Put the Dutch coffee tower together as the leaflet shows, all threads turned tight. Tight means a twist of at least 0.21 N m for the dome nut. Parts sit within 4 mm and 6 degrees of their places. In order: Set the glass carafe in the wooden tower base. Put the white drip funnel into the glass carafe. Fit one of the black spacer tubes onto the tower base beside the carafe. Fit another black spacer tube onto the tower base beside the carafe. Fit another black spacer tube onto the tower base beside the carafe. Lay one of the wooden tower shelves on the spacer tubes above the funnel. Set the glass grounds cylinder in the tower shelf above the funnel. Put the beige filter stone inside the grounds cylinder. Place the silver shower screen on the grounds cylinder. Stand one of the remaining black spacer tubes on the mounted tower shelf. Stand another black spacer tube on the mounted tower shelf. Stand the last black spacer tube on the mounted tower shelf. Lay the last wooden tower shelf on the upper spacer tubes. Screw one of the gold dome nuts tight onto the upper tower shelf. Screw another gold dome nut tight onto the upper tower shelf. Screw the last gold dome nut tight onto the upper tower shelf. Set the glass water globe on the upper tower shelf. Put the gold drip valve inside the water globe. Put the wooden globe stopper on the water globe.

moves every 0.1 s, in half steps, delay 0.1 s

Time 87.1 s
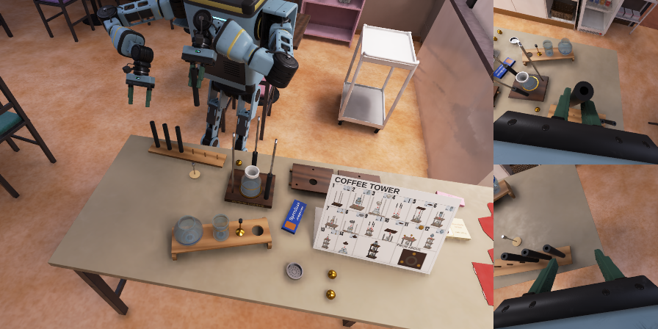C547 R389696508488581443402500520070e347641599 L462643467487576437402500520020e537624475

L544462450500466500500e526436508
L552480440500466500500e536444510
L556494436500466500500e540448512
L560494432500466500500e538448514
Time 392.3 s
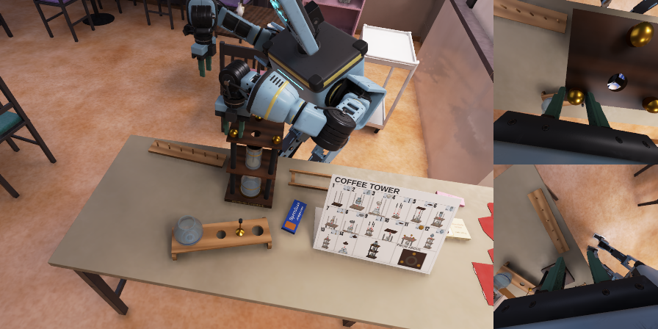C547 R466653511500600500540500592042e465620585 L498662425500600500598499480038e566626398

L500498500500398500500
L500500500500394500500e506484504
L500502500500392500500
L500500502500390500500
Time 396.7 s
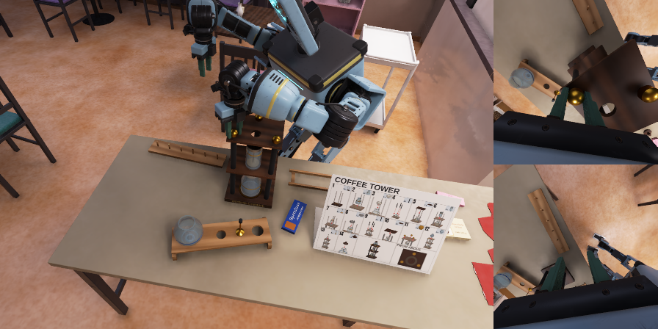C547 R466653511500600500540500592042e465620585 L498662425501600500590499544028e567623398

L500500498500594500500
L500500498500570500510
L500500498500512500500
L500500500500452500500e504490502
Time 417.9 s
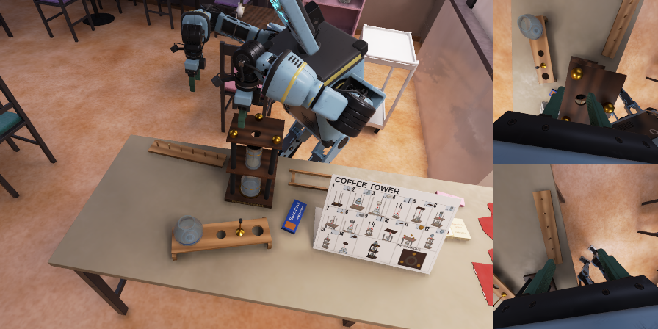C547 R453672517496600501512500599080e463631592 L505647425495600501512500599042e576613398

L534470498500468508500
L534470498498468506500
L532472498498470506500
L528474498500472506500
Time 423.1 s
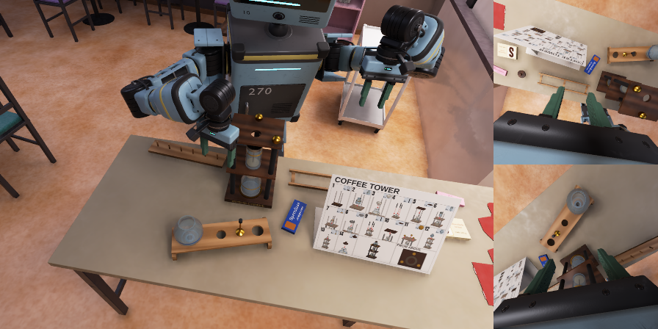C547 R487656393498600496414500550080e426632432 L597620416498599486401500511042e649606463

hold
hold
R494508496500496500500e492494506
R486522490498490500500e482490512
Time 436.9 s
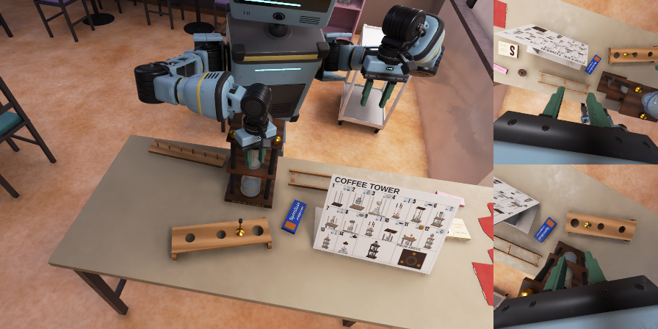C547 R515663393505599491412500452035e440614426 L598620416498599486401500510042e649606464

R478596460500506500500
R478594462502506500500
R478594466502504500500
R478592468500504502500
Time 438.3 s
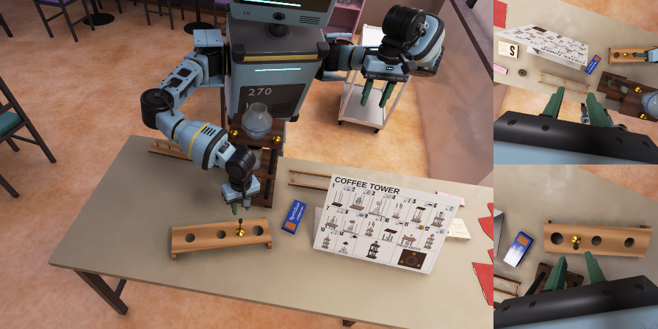C547 R505702377503600492409500459035e440635423 L598620416498599486401500510042e649606464

R500532496
R502544496
R502550496
R502548494
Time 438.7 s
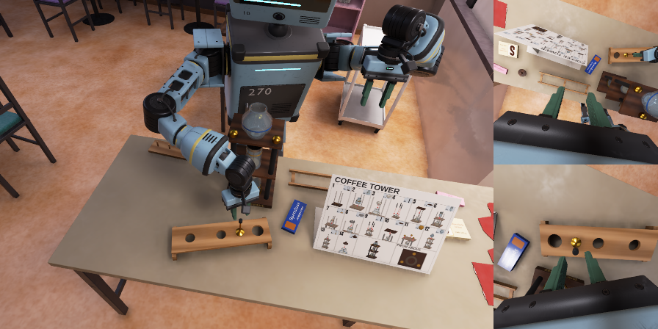C547 R506710377503600492409500459035e441638423 L598620416498599486401500510042e649606464

R500536496
R500522498
R500510498
hold
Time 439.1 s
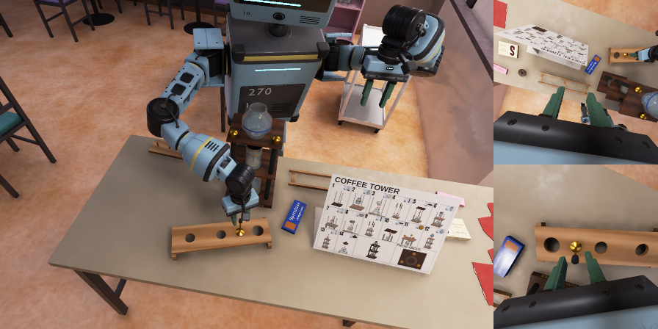C547 R506717376503600492409500459035e443642423 L598620416498599486401500510042e649606464

hold
R500500500500500498475
hold
R500500500500500500500
hold
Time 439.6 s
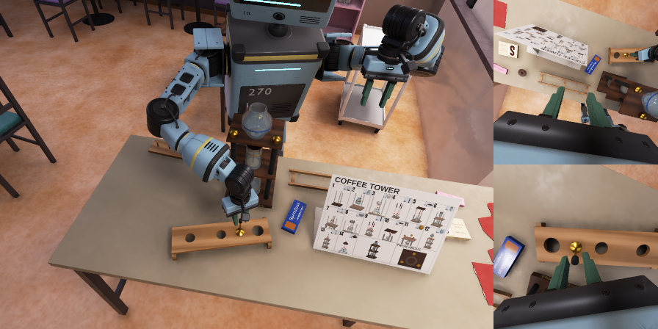C547 R506717376504600492409500459019e442643423 L598620416498599486401500510042e649606464

R500500500500500500495
hold
R500498500500500500495
R500492500500500500504
R500484500
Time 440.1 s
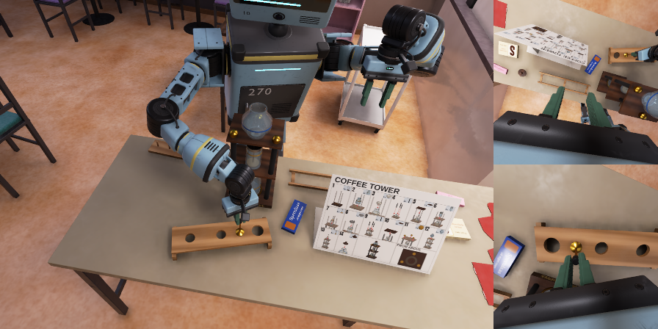C547 R506717376504600492409500459012e442643423 L598620416498599486401500510042e649606464

R500470500
R500460500
R500466500
R500480500
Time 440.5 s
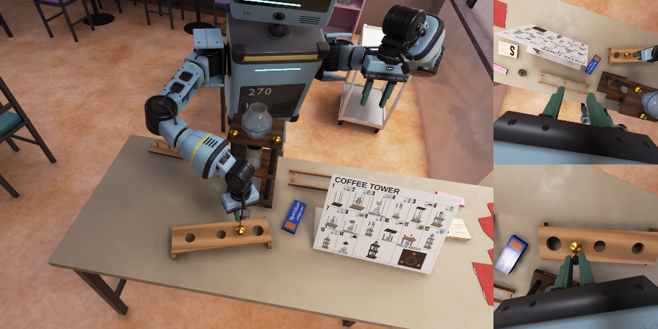C547 R506711376504600492409500459013e441640423 L598620416498599486401500510042e649606464

R500490500
hold
R500500500
hold
R500498500
R504486506
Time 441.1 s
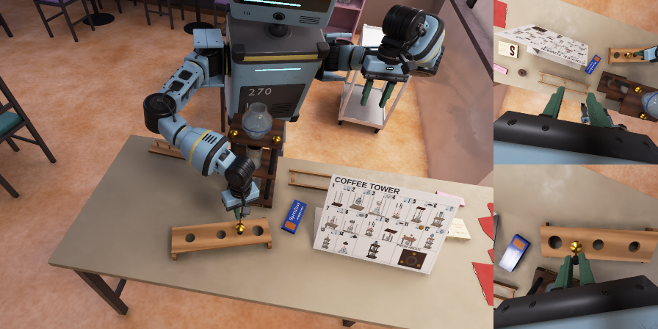C547 R506709376504600492409500459013e441639423 L598620416498599486401500510042e649606464

R508468512500496500500
R512442522500492500500
R518420530500492500500e496454502
R520408536500490500500
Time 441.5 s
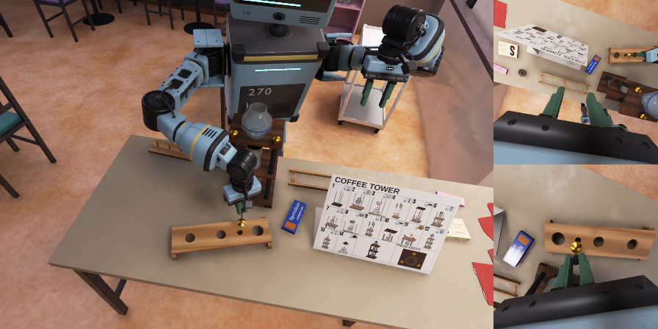C547 R507702378504600492410500456013e440635423 L598620416498599486401500510042e649606464

R520406538500490502500
R522404536500490502500
R524402536502488500500
R522402538502488500500
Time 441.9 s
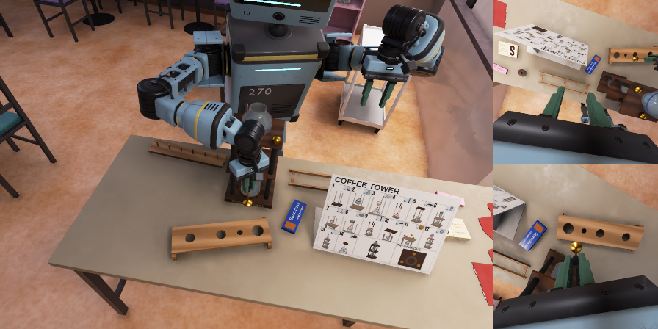C547 R512681387504600492414499450013e440624424 L598620416498599486401500510042e649606464

R522402538500488500500e510446508
R522402536500490500500
R522402536500490500500
R522404536500490500500
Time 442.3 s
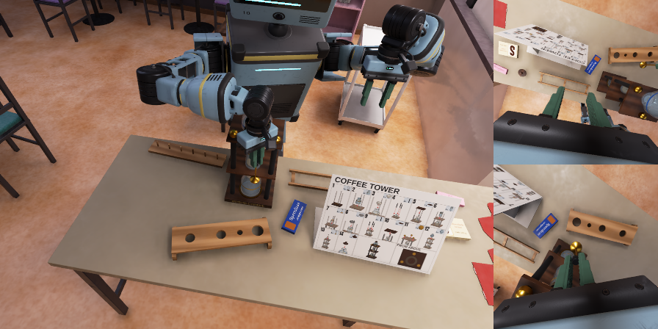C547 R517659395505600493418500442013e442613426 L598620416498599486401500510042e649606464

R524404536500488500500
R524402538500488500500
R522404538500490500500e528446514
R522402536500490500500e530446518
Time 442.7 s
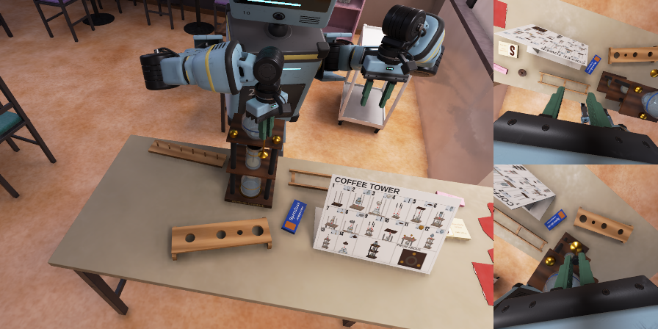C547 R522637404506600493424500435013e447603427 L598620416498599486401500510042e649606464

R520404536500488500500e532450518
R516408540502486500500e528444526
R510408544500486500500e520436536
R496430548500488500500e504454530
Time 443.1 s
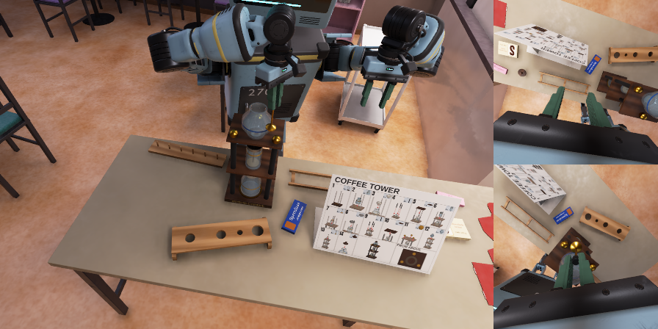C547 R526616412506600494430500429013e454591432 L598620416498599487401500510042e649606464

R482460550500488500500e484478520
R464490552500492500500
R454516552500494500500
R462522540
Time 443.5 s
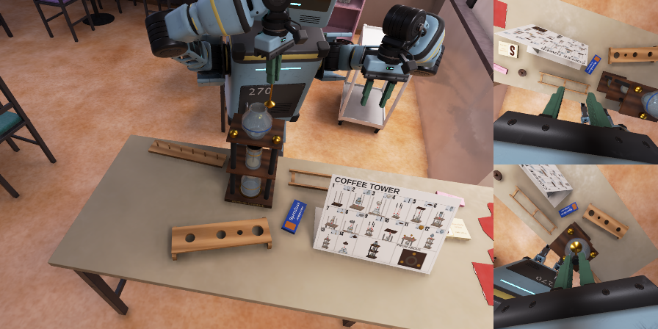C547 R523606424507600494436500423013e450585437 L598620416498599486401500510042e649606465

R474518526
R488510512
R498504502
hold
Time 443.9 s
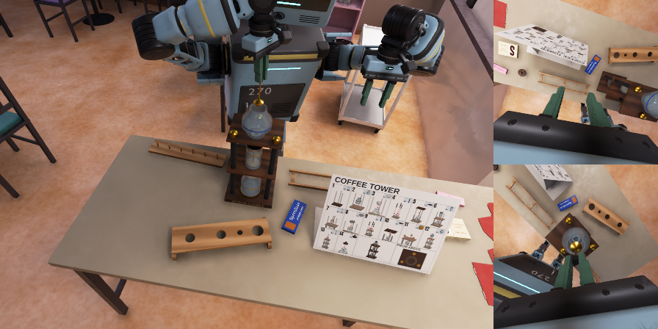C547 R517610430507600494437500422013e443587438 L598620416498599486401500510042e649606465

hold
hold
hold
hold
R500514502
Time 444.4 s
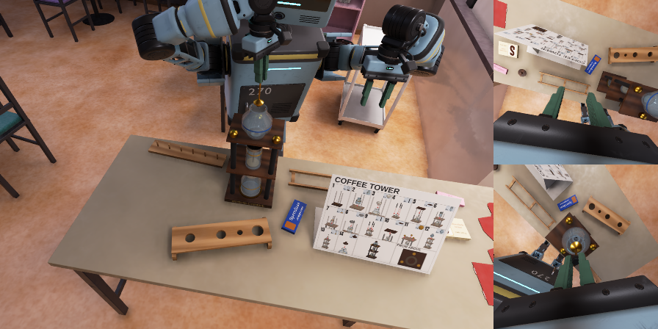C547 R517610430507600494437500422013e443587438 L598620416498599486401500510042e649606465

R500532504
R500548504e488514496
R500558502e482520494
R500564500e486524490
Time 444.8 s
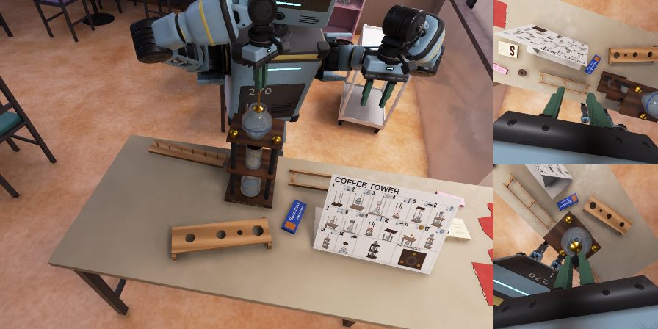C547 R517618430507600494437500422013e441589437 L598620416498599486401500510042e649606464

R500564500
R500560500
R500552502
R500538502
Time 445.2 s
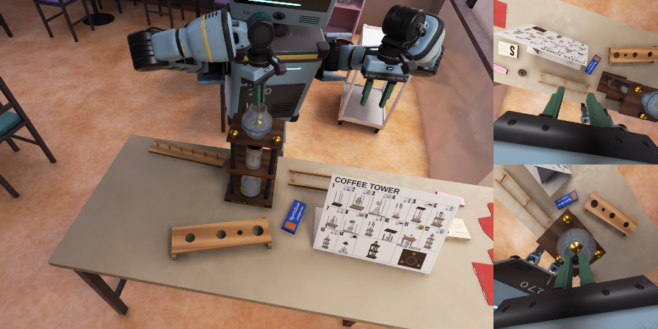C547 R517632430507600494437500422013e438595435 L598620416498599486401500510042e649606464

R498524500
hold
R500502500
hold
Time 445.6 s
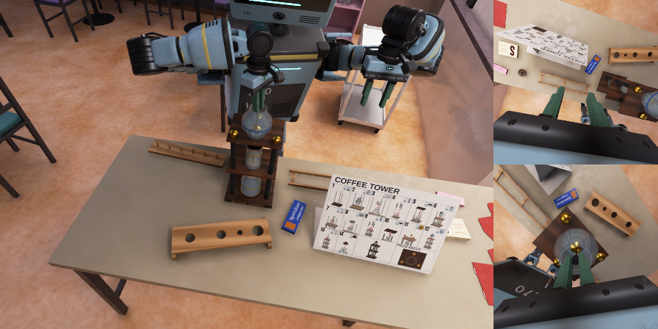C547 R517636430507600494437500422013e437598434 L598620416498599486401500510042e649606464

hold
R500500500
R500502500
R500504500
R500506500
R500508500
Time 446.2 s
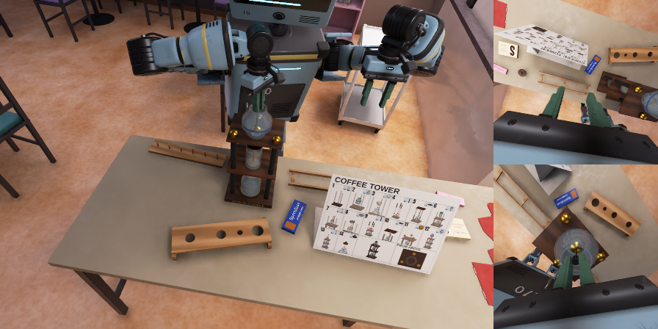C547 R517637430507600494437500422013e438598434 L598620416498599486401500510042e649606464

R500510500
R500510500
R500510500e500498502
R500508500
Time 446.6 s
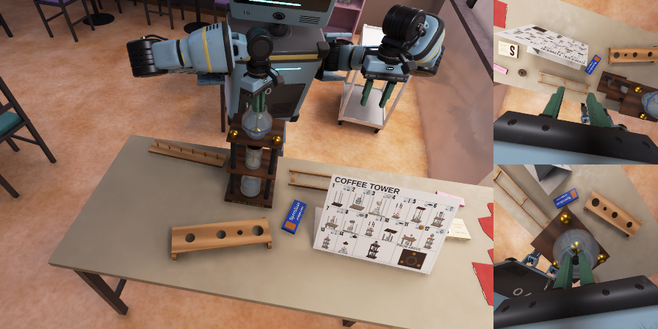C547 R517639430507600494437500422013e437599433 L598620416498599486401500510042e649606464

R500506502
hold
hold
hold
R500500500500500500510 L510512502e512500512
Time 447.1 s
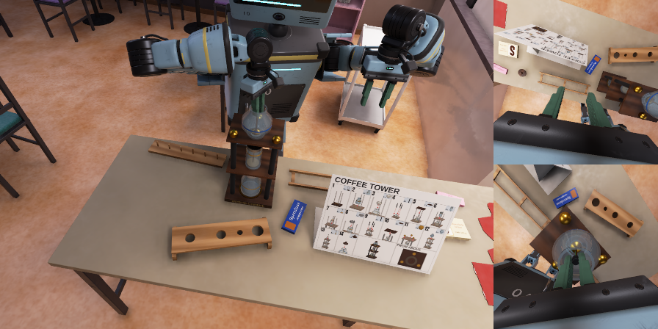C547 R517640430507600494437500422013e437599433 L598620416498599486401500510042e649606464

R500498500500500500507 L522526504e524500524
R500488500 L542544506e544500546
R500476500 L560562508e552508556
R494458496500502500500 L570570510e554524558
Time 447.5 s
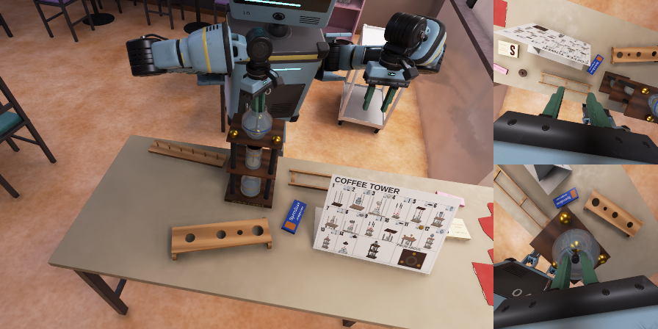C547 R517640430507600494437500422020e437599434 L603626417498599487401500510042e654606470

R486454486500506500500 L572576510e550544550
R464468468500516500500 L570578510e546548550
R442488450500524500500 L570578510
R426504438498528500500 L570576510
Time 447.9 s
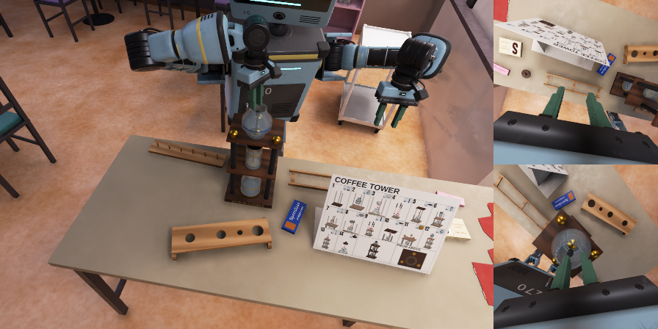C547 R513631427507600494433500426020e435597436 L618643419498599486401500510042e666614482

R420512433498530500500 L570574510
R420514431500532500500e452526520 L570576512
R420516431500534500500e458524520 L572578510
R422514434498532500500e462522520 L572578510
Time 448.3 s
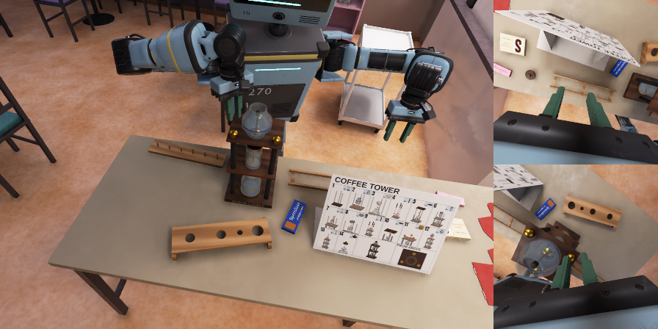C547 R496633413506600492418500443020e423603440 L634660422498599487401500511042e673624494

R426514438500530502500e472520514 L570578510
R444508454498522502500e482512510 L570574510
R466508470498514500500e488510506 L572576510
R484504486500508500500e496504502 L572578510
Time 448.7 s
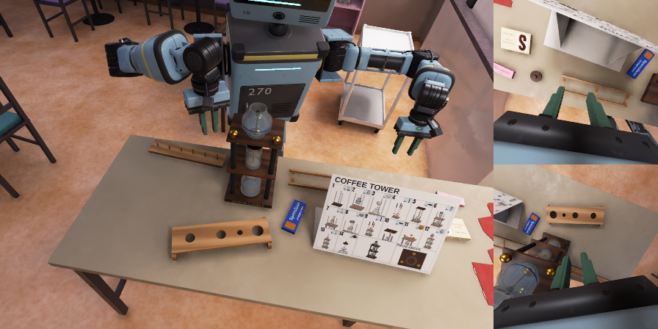C547 R480636400504600491407500462020e416607444 L650677425498599486401500511042e676631504

L572576510
R502498500 L570576510
L570578510
L570576510
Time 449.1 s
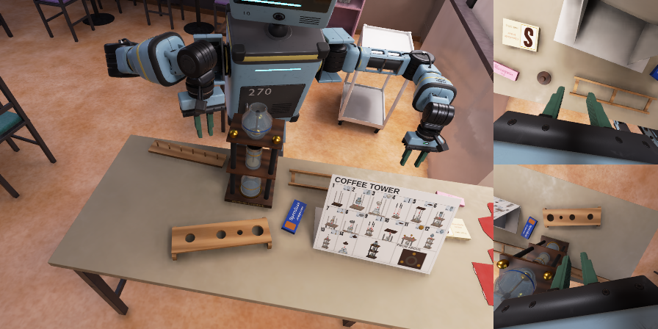C547 R478636398504599491406500466020e416608444 L666695427498599487401500511042e678635510

L570576510
L570576510
L570578510
L568576508
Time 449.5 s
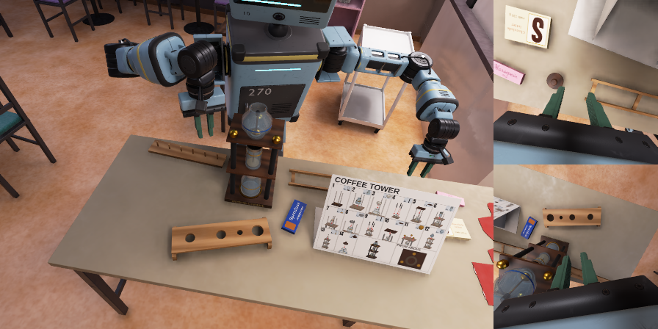C547 R478636398504599491406500466020e416608444 L682712430499599487401500511042e678639512

L562568508498500500500
L546550506
L528532504
L512514502
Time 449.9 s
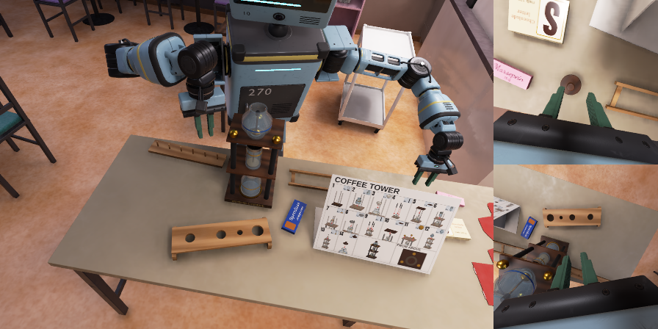C547 R478636398503600491406500466020e416608444 L695726432499599486401500511042e677643508

L504504500
L500500500500498500500
hold
hold
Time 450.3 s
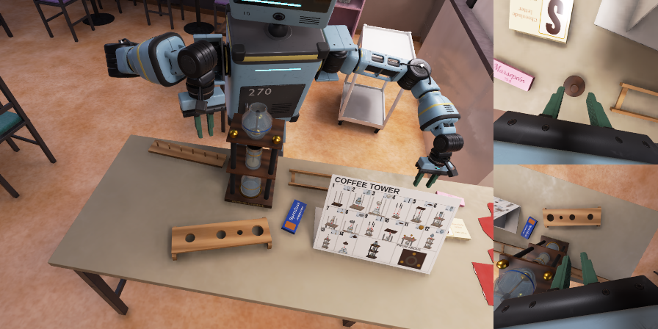C547 R478636398504599491406500466020e416608444 L697728432499599486401500510042e677643508

L500506502
L500514502
L502526506e498500492
L502536508
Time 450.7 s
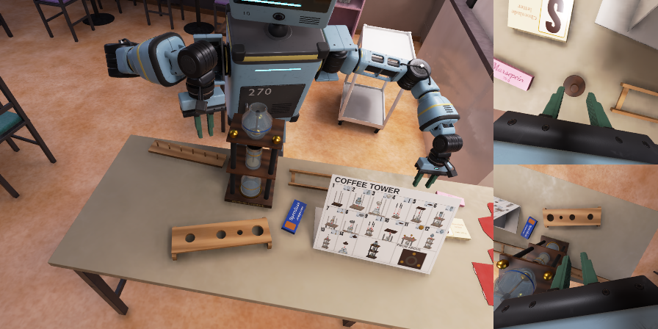C547 R478636398504599491406500466020e416608444 L697730433499599486401500510042e677644507

L502542506
L500550508
L500544500
L500540496
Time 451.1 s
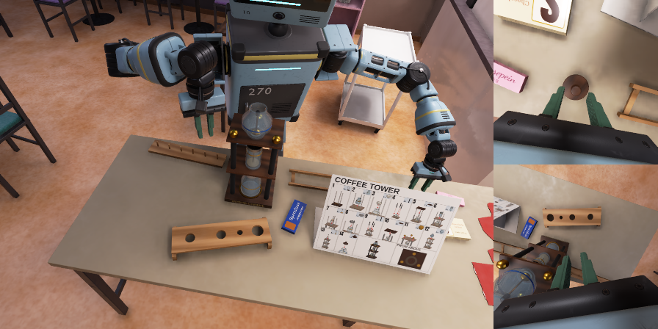C547 R478636398503600491406500466020e416607444 L697739435499599486401500510042e676646505

L500530496
L500520498
hold
L500504502500500500473
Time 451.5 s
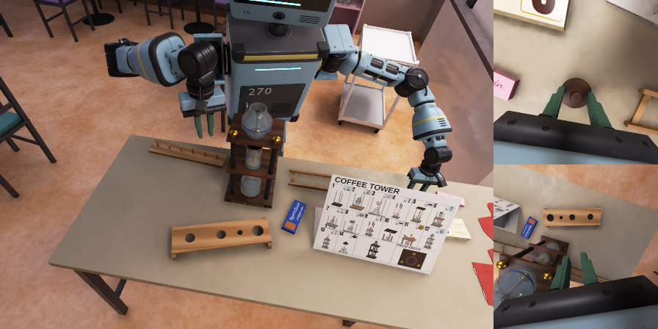C547 R478636398503599491406500466020e416607444 L697745434499599486401500510042e675649502

hold
hold
hold
L500502502
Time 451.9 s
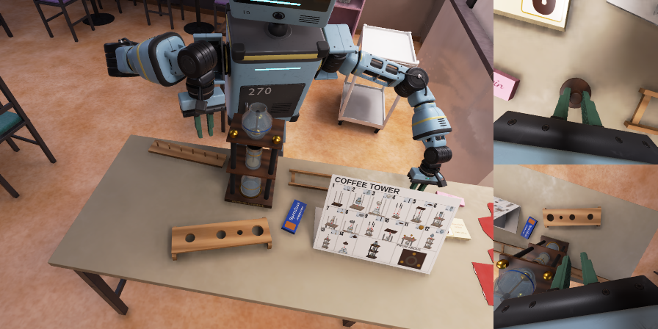C547 R478636398504599491406500466020e416607444 L697745434499599486401501510021e675649502

L500492502502500502492
L500480502502500500492
L500470498
L500472500
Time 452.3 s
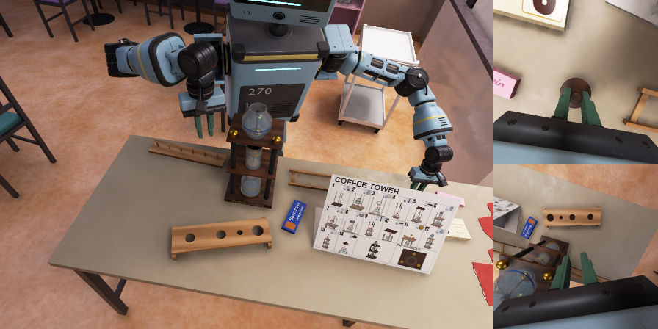C547 R478636398503600491406500466020e416607444 L697743434499599487401500510020e675648503

L500482500
hold
hold
hold
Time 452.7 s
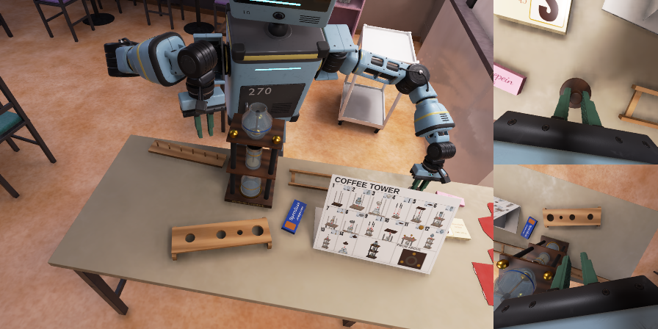C547 R478636398503599491406500466020e416607444 L697739434499599487401500510020e676647504

L488492500500502500500
L472480500500504500500
L450462500500508500500
L430448502500510500500
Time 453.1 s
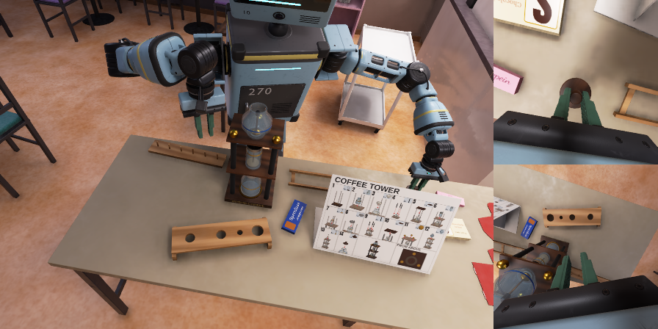C547 R478636398503600491406500466020e416607444 L693736434499599487401500512020e676646506

L420438501500510500500
L418438503500512500500
L416436501500512502500
L414438501500512502500
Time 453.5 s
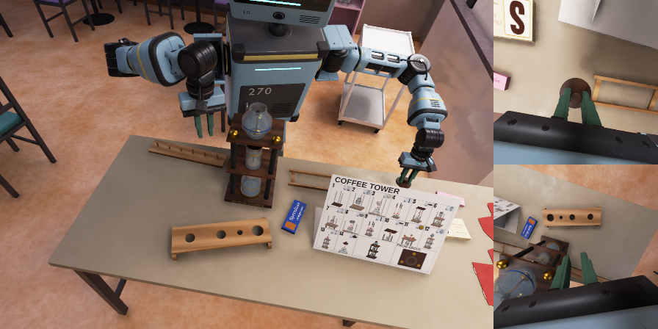C547 R478636398504600491406500466020e416607444 L675723434498599486402501521020e677641513

L414436501502512500500
L414436501502512500500
L414438499500512500500
L414438499500512500500e500484482
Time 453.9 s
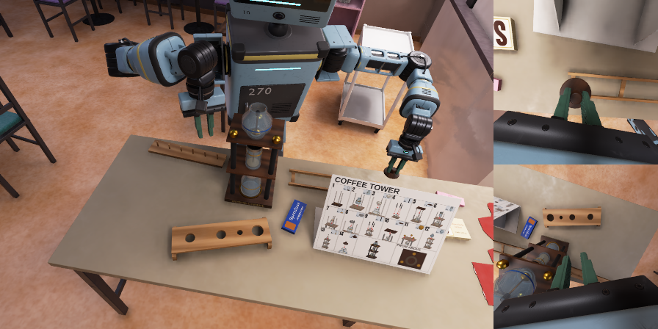C547 R478636398503600491406500466020e416607444 L656709434496599486404501529020e678639514

L414438501502512502500
L416436501500512502500
L414436501500512500500
L414438499500512500500
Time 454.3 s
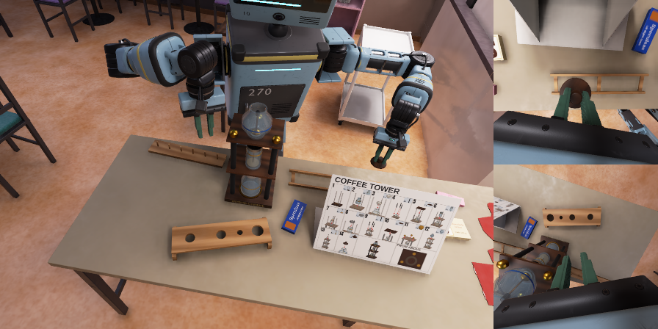C547 R478636398503599491406500466020e416608444 L637695434495599486407500538020e677636509

L414438499502512500500
L414438501502512500500
L414438501500512500500
L416438501500512500500e476468436
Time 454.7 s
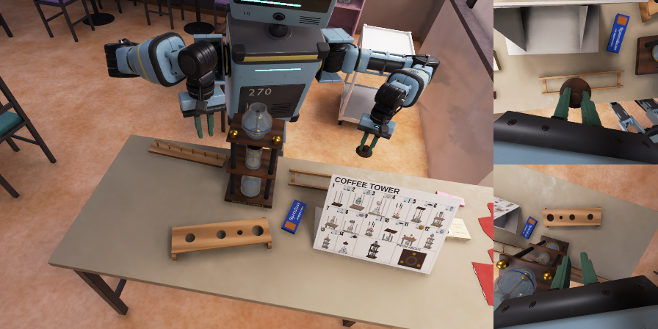C547 R478636398503600491406500466020e416608444 L617681434494599488411500546020e675632497

L414436499500512502500e470460434
L414438499500512502500e462458432
L414438501500512500500
L414438501500512500500
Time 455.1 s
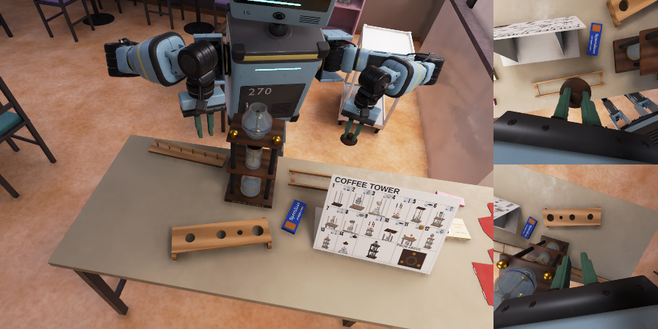C547 R478636398503600491406500466020e416607444 L598666434493599488416500554020e668624483

L414438501500512500500
L414438501500512500500
L416438501500512500500
L414438501500512502500e430448452
